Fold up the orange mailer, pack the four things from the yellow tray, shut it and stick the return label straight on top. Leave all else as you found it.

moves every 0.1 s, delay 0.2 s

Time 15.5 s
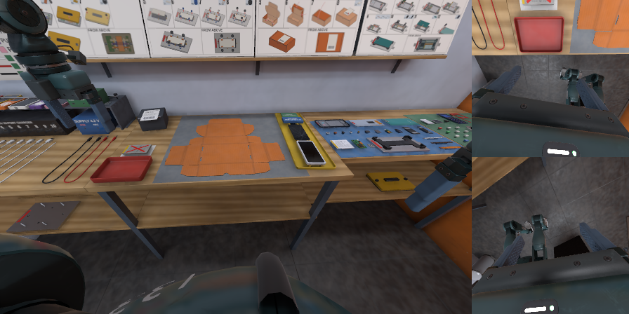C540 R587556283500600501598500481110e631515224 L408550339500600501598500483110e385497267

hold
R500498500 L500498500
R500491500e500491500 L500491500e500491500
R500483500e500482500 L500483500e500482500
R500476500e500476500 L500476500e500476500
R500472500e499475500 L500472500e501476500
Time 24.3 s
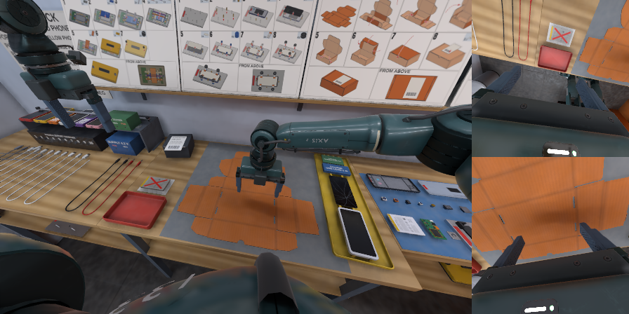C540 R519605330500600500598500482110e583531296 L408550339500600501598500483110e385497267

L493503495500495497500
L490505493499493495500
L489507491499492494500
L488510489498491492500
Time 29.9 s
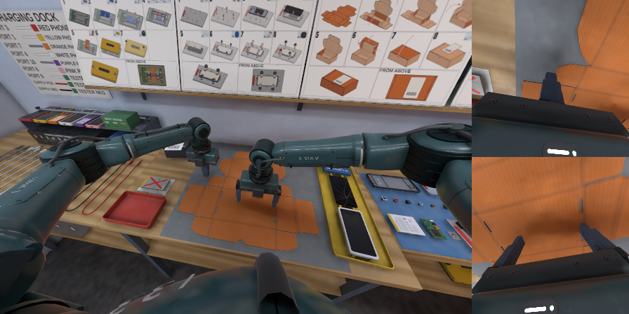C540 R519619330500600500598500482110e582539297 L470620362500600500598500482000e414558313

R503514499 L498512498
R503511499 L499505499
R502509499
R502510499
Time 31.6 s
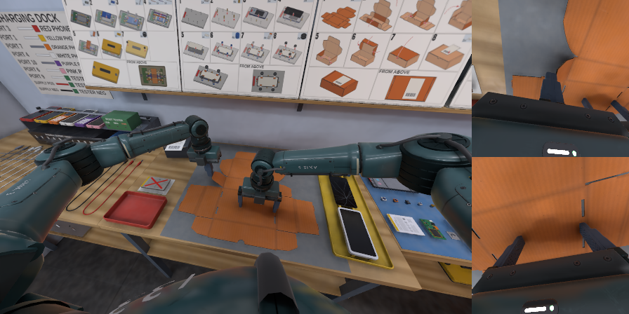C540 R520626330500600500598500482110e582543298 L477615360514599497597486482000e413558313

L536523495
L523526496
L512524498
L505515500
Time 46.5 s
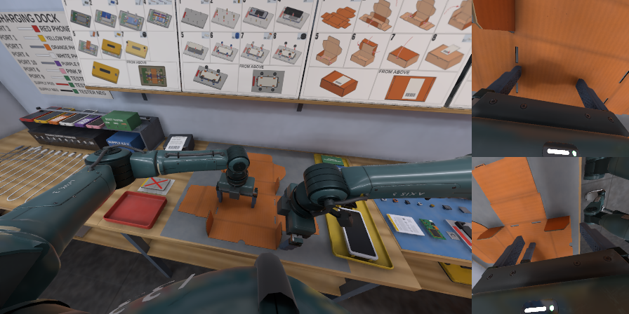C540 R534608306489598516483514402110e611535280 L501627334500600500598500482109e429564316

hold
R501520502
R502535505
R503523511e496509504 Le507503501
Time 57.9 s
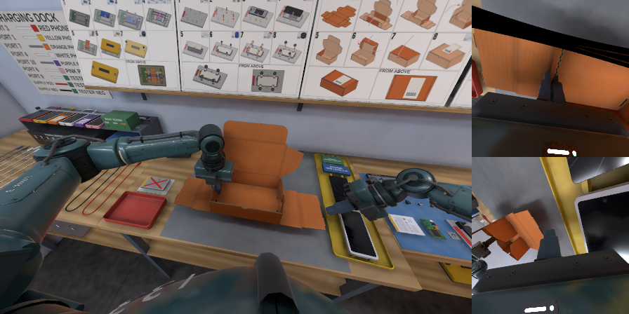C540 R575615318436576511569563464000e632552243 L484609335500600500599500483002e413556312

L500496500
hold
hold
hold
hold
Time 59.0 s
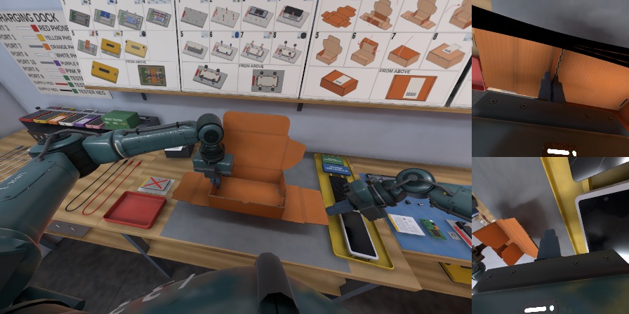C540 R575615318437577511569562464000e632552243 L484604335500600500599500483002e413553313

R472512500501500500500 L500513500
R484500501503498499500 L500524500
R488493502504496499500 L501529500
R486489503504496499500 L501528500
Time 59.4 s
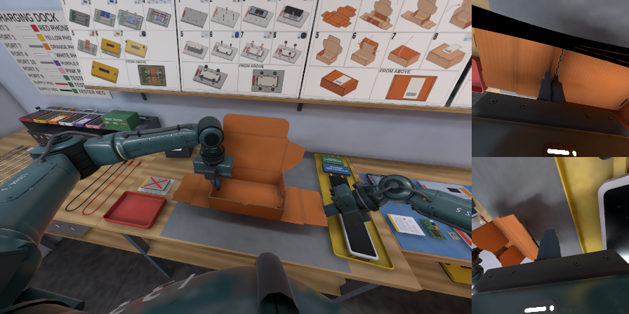C540 R566620318437577512569563464000e631554246 L484607335500600500599500483002e413554313

R485486503503496499500 L501525500
R484484503503496500515 L500521499
R482485503503495500500 L500517499e500504499
R479487503504495499530 L499515500
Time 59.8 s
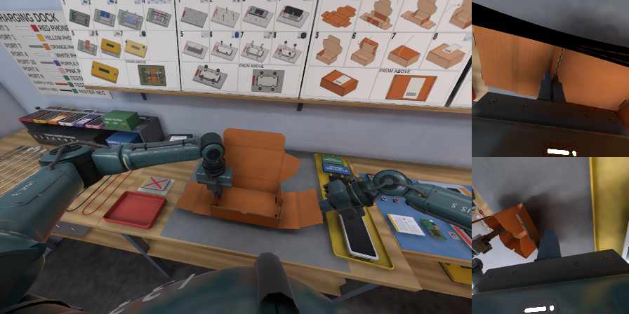C540 R559614319437577512572564472000e630553249 L485619335501600500599499483002e413560311

R476486504503496497500 L499511500
R474487505503496496528 L500508500
R473491506502496494500
R473497506502496493500
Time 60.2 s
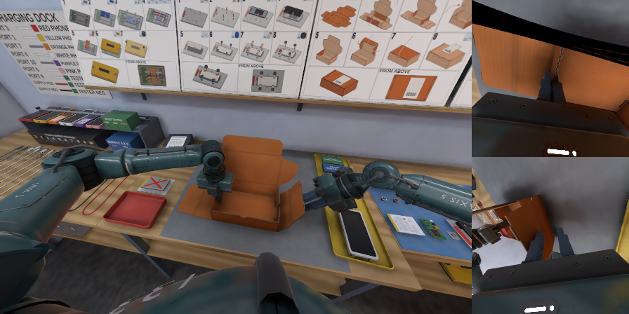C540 R551609321439578512575562479032e628553254 L485623335501600500599499483002e413561311

R474502506500497492500
R476506505499499491500e483493529
R479512504498499490500e481494529
R483515504498499488500
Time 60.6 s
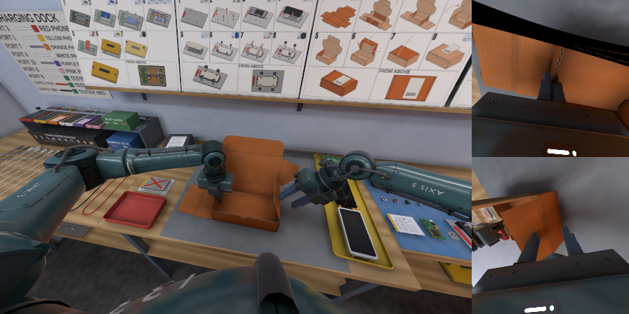C540 R539608324449585510583552483045e621550268 L485623335501600500599499483002e413561312

R487516502496500484500
R491516502496500480500
R496516501495500478500
R501517500496500478495
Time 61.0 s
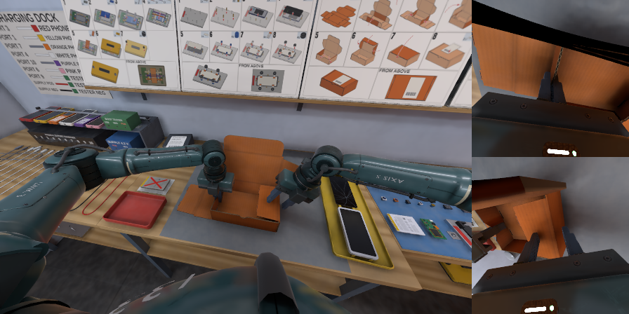C540 R533613325465593507592536482046e614549276 L485623335500600500599500483002e413561312

R504518500496500481500
R506518500499500485486
R508512503511501487500
R510504505524501488487
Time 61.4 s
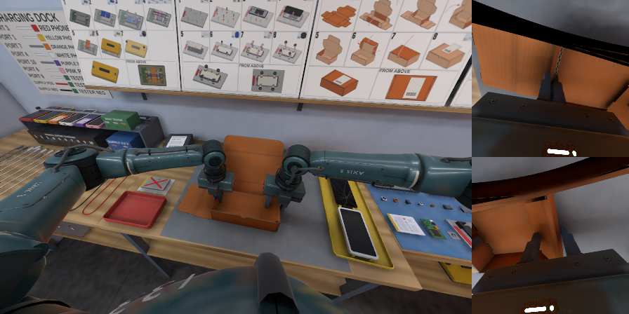C540 R534620325495600502598506481032e600546289 L485623335500600500599500483002e414561312

R509498507531500491500
R510496508532500493484
R508496509533501493500
R505497509532501493500
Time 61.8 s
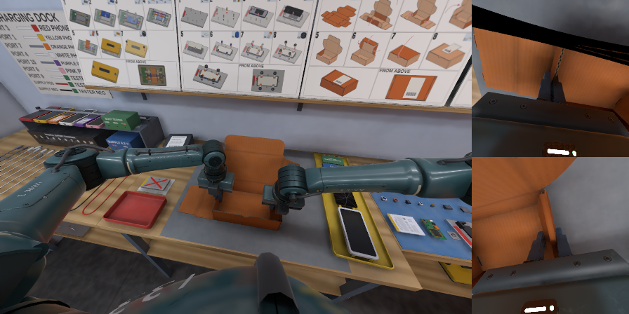C540 R536620327506593535598501481021e601544289 L485623335501600500599500483002e414561312

R500498506520500495500
R500500503508501498500
R500507502502501499497
R500512501
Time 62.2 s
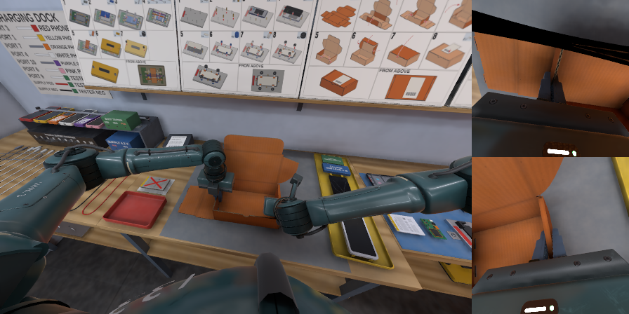C540 R538618329512575565598500482010e600547289 L485623335501600500599500483002e414561312

R500518501
R500522501
R500524501
R500524500
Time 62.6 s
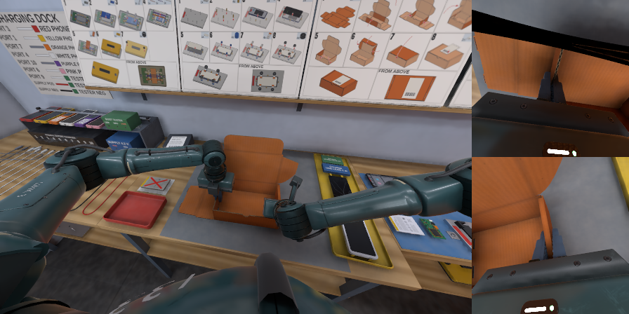C540 R538621330512573567598500482010e599549289 L485623335501600500599500483002e414561312

R500520500498502500506
hold
hold
R501516501
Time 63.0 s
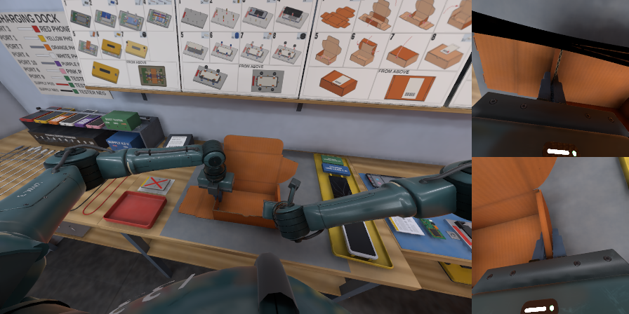C540 R538623330512575565598500482010e599550289 L485623336501600500599499483002e414561312

hold
hold
hold
hold
L500501502
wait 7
R501510500501501499490 L500501501500500500516
R501506499 L500498501
R501505498 L499480500
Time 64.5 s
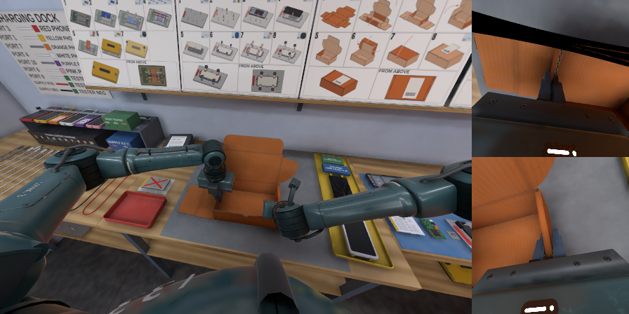C540 R538623330511575565598501482010e599550289 L485623335501600500599500483002e414561312

L496461499499500499500
L484461502497497491500
R500505499 L471474506494495483482
L458489509492493478500
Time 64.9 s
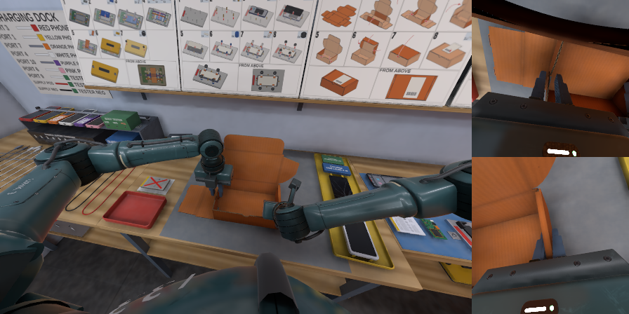C540 R538623329512575565598500481009e599550289 L484612335503600500599497483018e412558312

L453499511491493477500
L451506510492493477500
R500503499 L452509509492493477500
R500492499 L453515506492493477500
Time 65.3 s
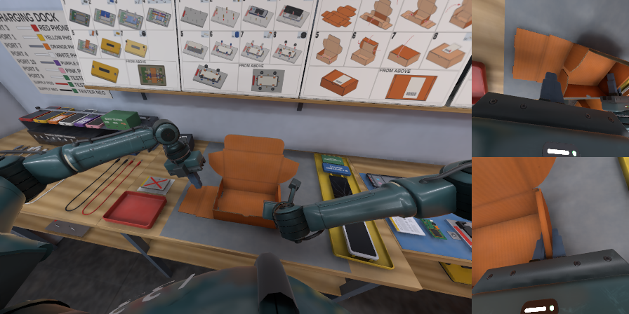C540 R538623329512575565598500481009e599550289 L463608339538592490592462497000e388556294

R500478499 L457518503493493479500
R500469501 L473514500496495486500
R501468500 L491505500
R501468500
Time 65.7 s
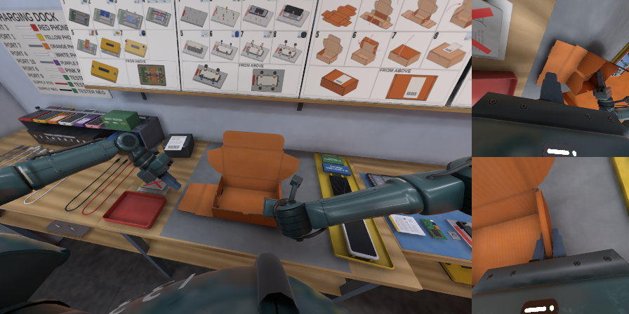C540 R538615329513574566598500481013e600545289 L447614341563577488578438509000e380557282

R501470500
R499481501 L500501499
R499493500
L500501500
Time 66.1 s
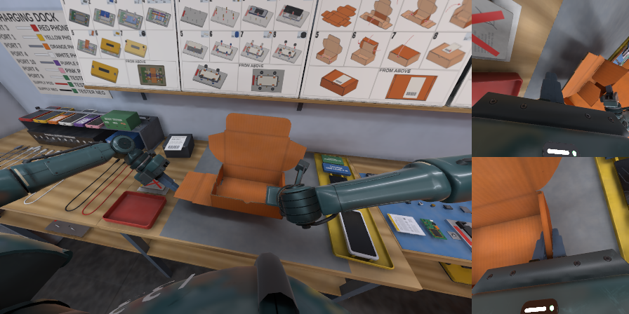C540 R538604329513574566598500481009e602539288 L446614341564576488577437509000e380557282

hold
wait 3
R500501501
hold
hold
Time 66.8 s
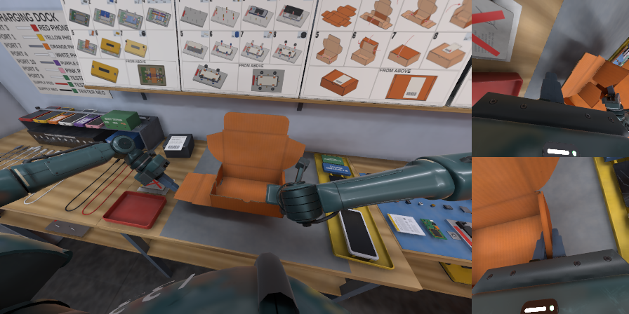C540 R538603329513575565598500481009e602538288 L446614341563576488577437509000e380557282

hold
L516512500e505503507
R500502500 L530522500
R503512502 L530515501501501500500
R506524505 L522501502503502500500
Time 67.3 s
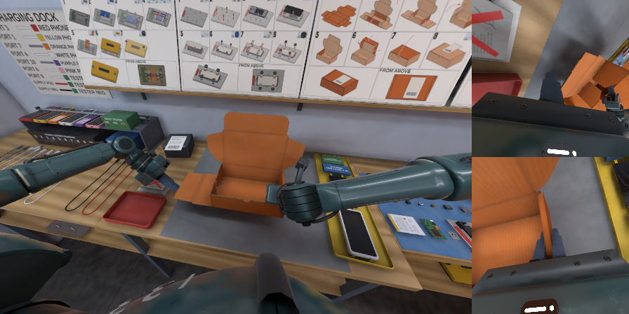C540 R538603329513575565598500481009e602538288 L448616341563576488577437509000e380557283

R507530505 L519491503504504499500
R506529505 L521488503504505499500
R505525504 L521485502504504499500
R505520504 L521483500504504499515
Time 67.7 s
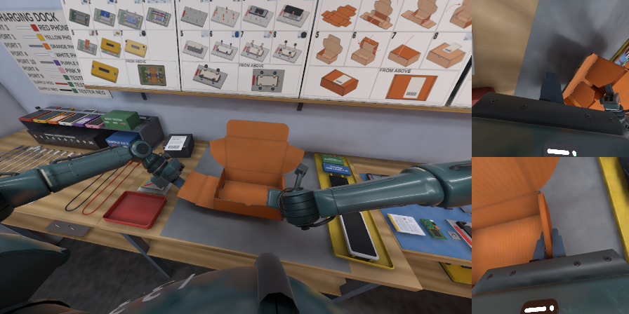C540 R540611330513575565598500481009e602543287 L459618342563576488577437505000e384560287

R505517503 L523484499503504499500
R504515503 L525486498503504500530
R502512502 L527485496504504501500
R501511499 L528486494504504503529
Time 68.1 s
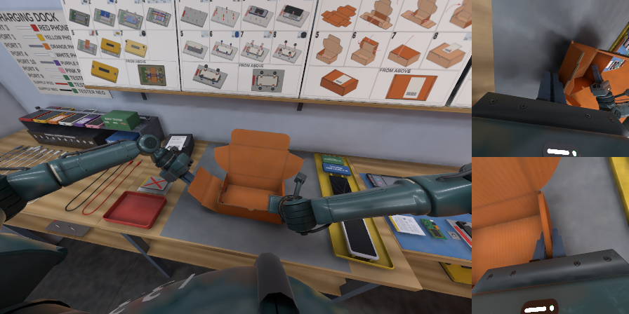C540 R542621332512575566598501481009e603548287 L468612342563576488577436497008e387560291

L529490495504505505500
L528496496504505506500
L526502496504503507500
L525506496503501509500e519497518
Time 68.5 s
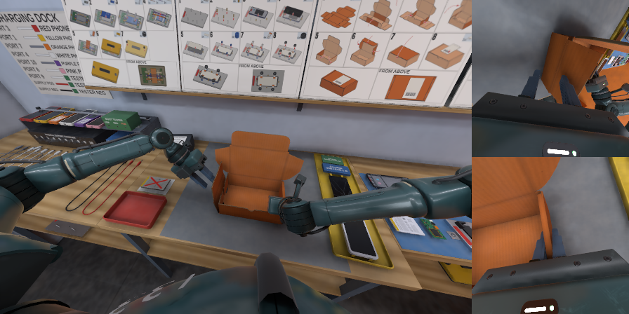C540 R542622333512573567598501482009e603549287 L481606340558580489579440487046e394560298

L522511497502500510500
L519515497502500512500
L513516498503500516500
L509515499504500521500
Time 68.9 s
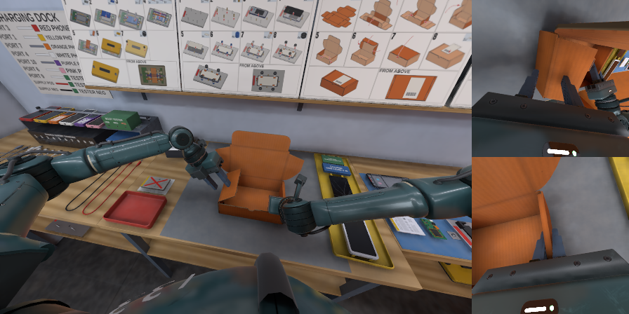C540 R542621333512573567598500481009e603549287 L491609338547588492586452484046e402560306

L504516501504500523500
L500518501504500521494
L498520502503500518500
L496520502504500513486
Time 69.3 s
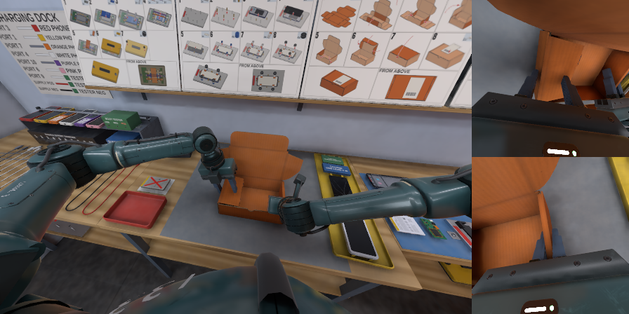C540 R542621333513573567598500481009e603549287 L494614338524597496595476482046e412558312

L496515505514499506500
L497507507526499500490
L496500510532500496490e482500492
L498496512533501493484e482502491
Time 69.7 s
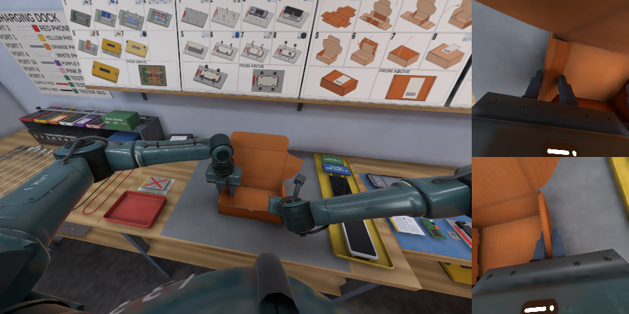C540 R542621333513573567598500481009e603549287 L492620339503599512598499482028e417558314

R500511498 L498496512533500493500
L499497511531500494500
R499511498 L500498509521500496500
L503500505
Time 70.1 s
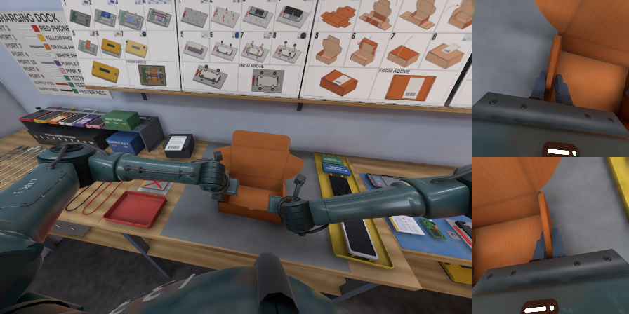C540 R543621334514573567598500479009e602549287 L491618342511583555598499481013e410561310

L502506503
L502511503500499500497
L502516502500499500506
L502520501
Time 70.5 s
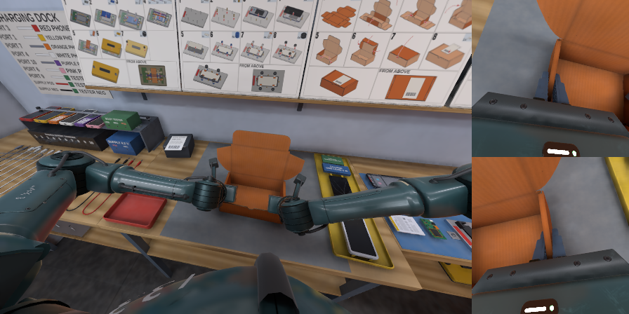C540 R543621334515573566598500479009e602549288 L490618343513574566598500481010e410563310

L502524501
L502522501
L502518500
hold
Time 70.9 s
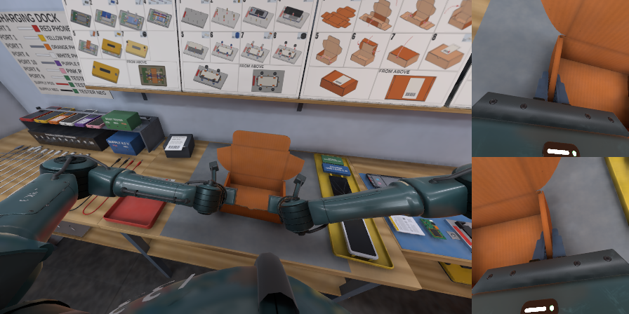C540 R543622334515573566598500479009e602549288 L491622344514573567598499481010e410565309

hold
L503504505499501501510e502496503
L503495509499503501508
L500490503497502501500
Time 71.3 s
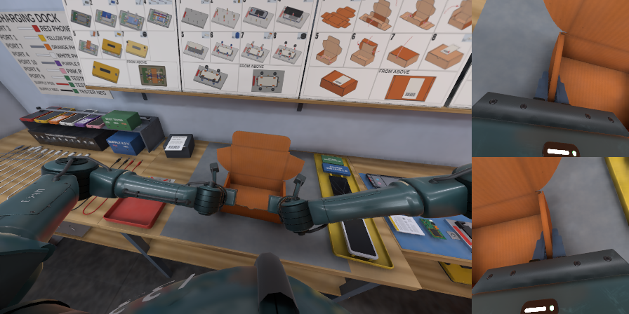C540 R543622334515573566598500479009e602549288 L491623344514574566598499481010e411564309

L496490491493500502500
L495493483492500502500
L496497483493500502500
L497500488
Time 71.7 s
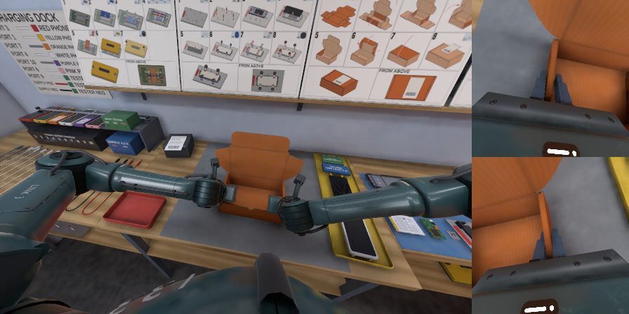C540 R542621333514573567598500480009e602549287 L491619343514578561597500478018e410561310

R500510498498499500513 L498501494
R500505498 L499501498
R501492501 L500501500499500500482
R501469501
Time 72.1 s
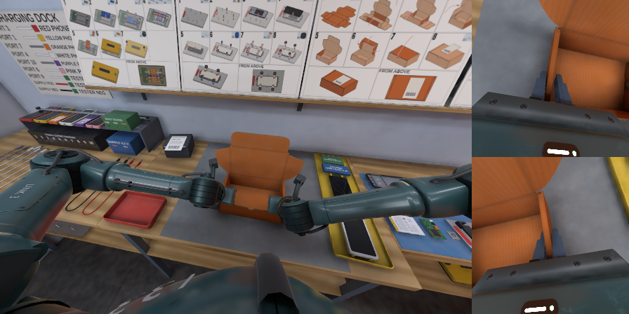C540 R542622333514574566598500480012e602549287 L489618338513582556597500478018e408561309

R503448500
R516448496
R533461491499500500540
R549481485491501502540
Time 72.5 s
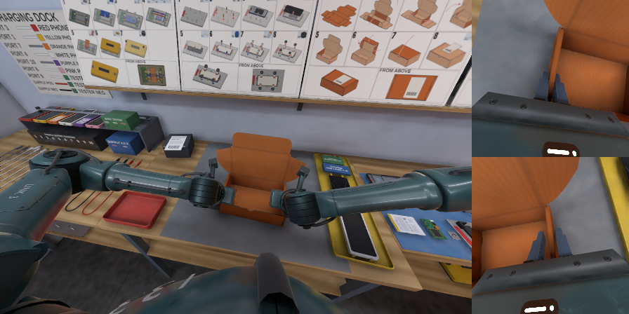C540 R543611333513575565598500481022e605542286 L489618337513582556597500478009e408561309

R556498481483501504540 L500500499
R558506478478502505540
R558507476476502505540
R556510472475502506535e520496456
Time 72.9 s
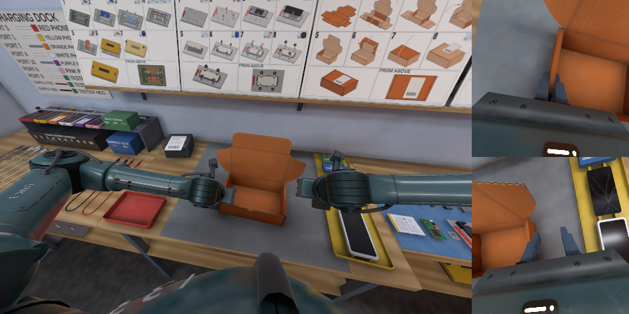C540 R564601326511585552598500480049e625533263 L489618337513582556597500478009e408561309

R553515468474502506500
R545524467474502506500
R535531471475502505500
R520523482484501503500
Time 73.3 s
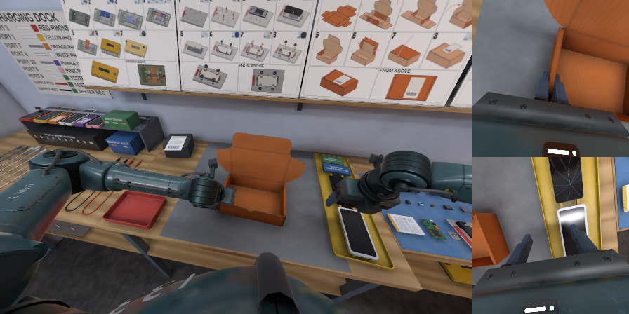C540 R587606314504598519597501477085e632533247 L489618337513582556597500478009e408561309

hold
hold
hold
hold
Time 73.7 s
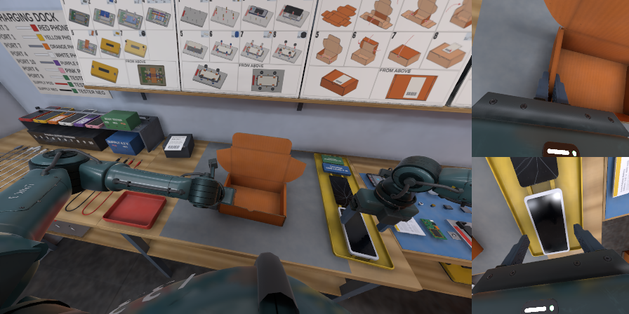C540 R594614307499600500597500475088e632535246 L489618337513582556597500478009e408561309

hold
R500508499500500500493
R500516499
R500520499
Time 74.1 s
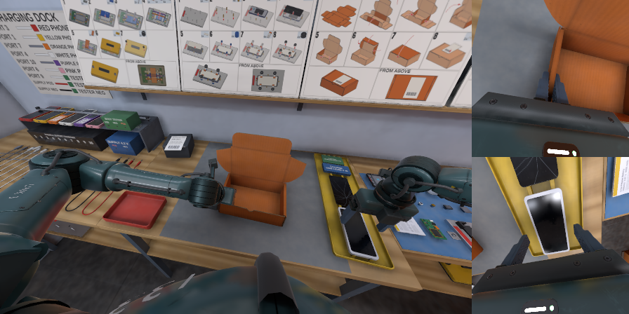C540 R594615307500600500597500475087e632535247 L489618337513582556597499478009e408561309

R500519499500501500500
R500512499
hold
hold
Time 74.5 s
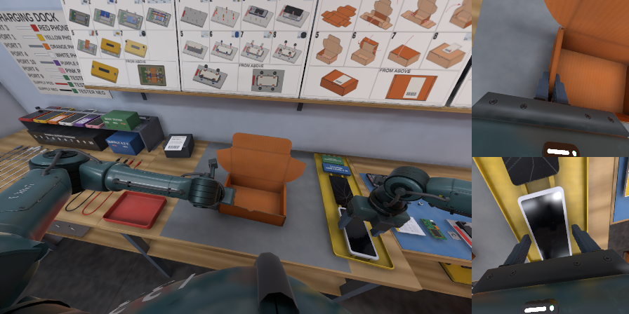C540 R594622306500600500597500474081e631537248 L489618337513582556597499478009e408561309

R500500499500500500486
hold
R500500500
hold
hold
